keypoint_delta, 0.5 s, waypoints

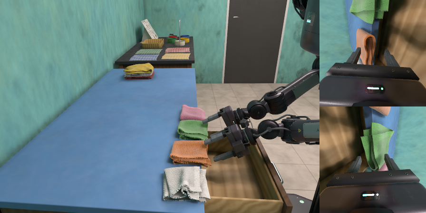R 193 514 899, -89 45 11, -45 -89 6, 70. L 174 515 737, -88 46 11, 45 89 -6, 71. Base. Camera 1285, -2 41 91, 100 4 0

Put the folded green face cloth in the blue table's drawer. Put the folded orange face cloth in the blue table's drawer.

R478502503493487500506512499 L477501505492486502507513501 B500500500
